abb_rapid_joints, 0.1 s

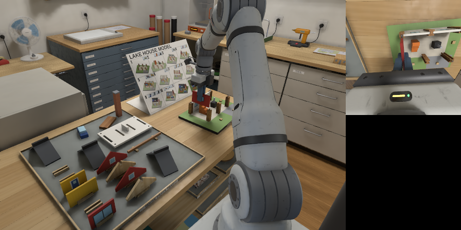R joints 37 38 86 1 55 -47, 546 -365 113, 2 0 -100, 15 -99 0, 5. Torso joints 552. Base. Camera -56 345 585, 63 -57 -52, -67 -74 1
MoveAbsJ [37.3,38.0,86.3,1.3,54.7,-46.8], vmax, fine, tool0;
g_MoveTo 5.2;
Set_torso [551.5];
Set_base [0.0,0.0,0.0];

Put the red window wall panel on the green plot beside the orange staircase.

MoveAbsJ [37.3,38.2,86.4,1.3,54.4,-46.8], vmax, fine, tool0;
g_MoveTo 0.2;
